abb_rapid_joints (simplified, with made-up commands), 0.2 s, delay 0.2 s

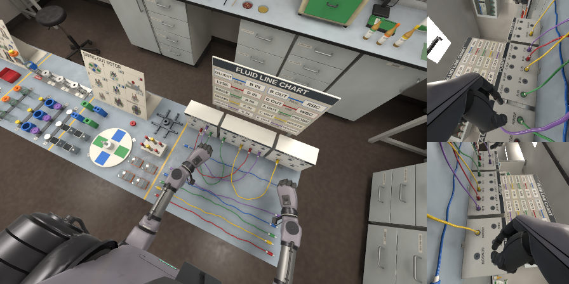R joints -20 9 102 77 -11 -120, 450 -267 119, 78 -30 -55, 54 75 37, 0, tips 16 39 122, 21 55 123, 5 43 72, -11 40 63, -27 37 57. L joints -21 -4 103 78 -14 -124, 447 176 127, 78 22 -58, -56 66 -50, 10, tips 15 -29 125, 22 -64 126, 5 -43 74, -11 -40 66, -27 -37 60. Torso joints 778. Base. Camera 211 23 925, 33 15 -93, 42 -91 0
T_ROB_R: MoveAbsJ [-20.0,9.2,101.9,76.7,-11.4,-120.4], v10, fine, tool0;
T_ROB_R: g_MoveTo 0.0;
T_ROB_R: Set_thumb [15.8,38.9,121.8];
T_ROB_R: Set_index [21.2,54.6,122.9];
T_ROB_R: Set_middle [5.0,43.5,71.6];
T_ROB_R: Set_ring [-11.4,40.4,63.4];
T_ROB_R: Set_little [-27.0,37.3,57.5];
T_ROB_L: MoveAbsJ [-20.8,-3.6,103.4,78.4,-13.9,-124.2], v10, fine, tool0;
T_ROB_L: g_MoveTo 9.6;
T_ROB_L: Set_thumb [15.0,-29.1,124.7];
T_ROB_L: Set_index [21.9,-63.9,125.9];
T_ROB_L: Set_middle [5.0,-43.5,74.4];
T_ROB_L: Set_ring [-11.3,-40.1,66.1];
T_ROB_L: Set_little [-27.0,-37.4,59.9];
Set_torso [777.8];
Set_base [0.0,0.0,0.0];

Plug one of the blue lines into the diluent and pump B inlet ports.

T_ROB_R: MoveAbsJ [-17.8,0.8,96.5,90.8,12.0,-135.0], v300, fine, tool0;
T_ROB_R: g_MoveTo 8.9;
T_ROB_R: Set_thumb [15.3,29.4,124.1];
T_ROB_R: Set_index [22.6,64.1,125.1];
T_ROB_R: Set_middle [5.0,43.6,74.7];
T_ROB_R: Set_ring [-11.4,40.2,65.8];
T_ROB_R: Set_little [-27.0,37.4,59.4];
T_ROB_L: MoveAbsJ [-18.8,-8.1,98.1,85.8,11.9,-132.6], v200, fine, tool0;
T_ROB_L: Set_thumb [15.1,-29.1,124.7];
T_ROB_L: Set_index [21.8,-64.1,125.9];
T_ROB_L: Set_middle [5.0,-43.3,75.1];
T_ROB_L: Set_ring [-11.3,-40.3,66.8];
T_ROB_L: Set_little [-27.0,-37.3,60.0];
Set_base [0.1,0.0,0.0];
